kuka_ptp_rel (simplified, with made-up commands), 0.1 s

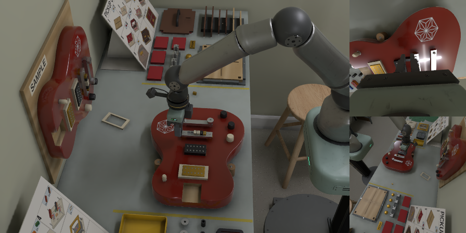R joints -26 36 -26 99 20 49 -1, 567 68 109, 0 0 -100, -12 -99 0, 13. Torso joints 506. Base. Camera 461 1102 1207, 8 -70 -70, -100 -9 -2

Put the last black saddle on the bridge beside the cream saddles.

PTP_REL {A1 0.55, A2 -1.00, A3 0.42, A4 2.31, A5 -0.42, A6 -1.47, A7 -2.31}
GRIP(0.0)
